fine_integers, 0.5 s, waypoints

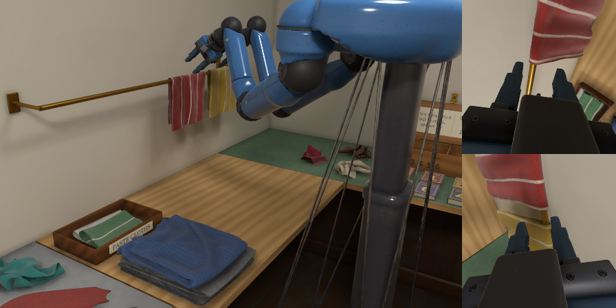R 680 -302 536, 76 1 -65, 65 1 76, 34. L 678 -123 536, 76 1 -65, -65 -1 -76, 44. Base. Camera -355 1206 769, 51 -79 -33, -84 -55 2
68014,-30191,53643,16970,17179,7969,3358,67838,-12264,53636,-17142,16928,-7815,4410,0,0,0

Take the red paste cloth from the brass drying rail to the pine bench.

75145,-29604,48701,17494,17711,7396,3358,75033,-11564,48787,-17653,17523,-7238,3259,-2,-1,-3
